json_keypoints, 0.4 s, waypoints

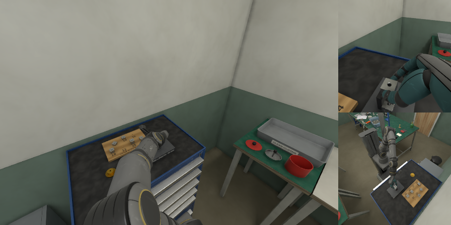R 486 -157 111, 67 0 -75, 0 -100 0, 10, tips 12 23 104, 13 54 105, 5 38 53. Base. Camera 13 107 606, 69 -49 -53, -58 -82 0
{"arm": {"points": [406.0, -157.7, 200.8, 485.9, -142.3, 111.4, 486.1, -172.3, 111.4], "thumb": [12.3, 23.3, 103.6], "index": [12.8, 54.3, 104.6], "middle": [5.4, 37.6, 53.0]}, "base": [0.0, 0.0, 0.000]}

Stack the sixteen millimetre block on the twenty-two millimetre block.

{"arm": {"points": [405.1, -157.4, 195.1, 486.1, -147.4, 106.6, 485.8, -167.4, 106.3], "thumb": [13.8, 38.0, 99.3], "index": [15.2, 39.3, 99.7], "middle": [5.4, 37.6, 52.9]}, "base": [0.1, -0.1, 0.000]}
